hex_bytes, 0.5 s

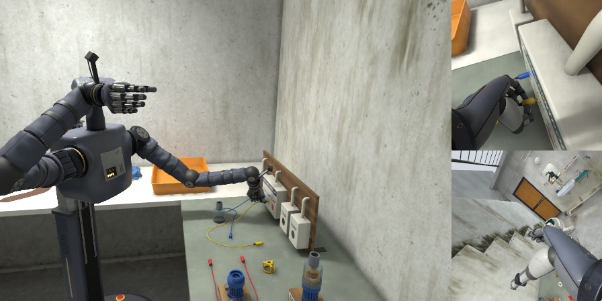R -200 64 779, 100 -1 0, 0 -2 -100, 96, tips 15 -12 123, 21 106 124, 4 106 125, -13 107 122, -28 104 102. L 210 684 1432, 46 88 -13, 24 -26 -94, 2, tips 17 -34 106, 18 -57 108, 6 -45 63, -10 -43 56, -22 -42 51. Base. Camera 748, 0 27 96, 100 -2 0

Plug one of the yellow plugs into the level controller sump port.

80080080080080080000080080080080080080080080080080080080080080080082F8048157FD7F37FBFF7800800800800800800800800800800800800800800800800800800
